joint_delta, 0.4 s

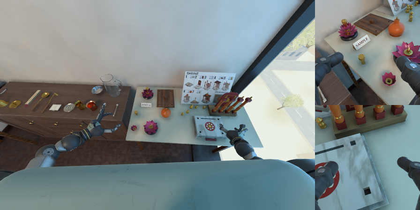R joints -41 64 -18 104 32 -25 157, 402 -529 114, 77 -28 -57, -34 -94 1, 83, tips 0 -51 145, 23 102 129, 0 50 147, -23 102 129. L joints -35 36 18 116 -42 12 102, 430 263 240, 68 -66 -32, -73 -65 -23, 74, tips 0 50 145, 23 -101 130, 0 -42 147, -23 -101 130. Torso joints 923. Base. Camera 123 -3 838, 56 -2 -83, -3 -100 0

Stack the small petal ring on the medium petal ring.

R500500500500500500500501t500500500i500500500m500500500r500500500 L582463368407510409459478t500488499i500501501m500519497r500501501 B500500500
